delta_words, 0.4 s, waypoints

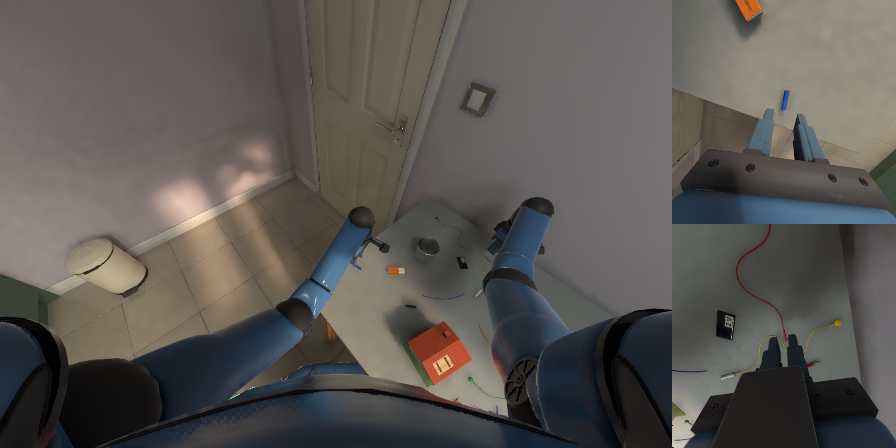R 594 723 438, 0 100 0, 89 0 45, 14. L 73 723 402, 0 100 0, -62 0 -79, 30. Base. Camera 1587, 0 79 61, 100 0 0

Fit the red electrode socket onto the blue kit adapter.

R left 1 down 50 near 2 tipaway 0 L down 50 near 1 ccw 1 B500500500
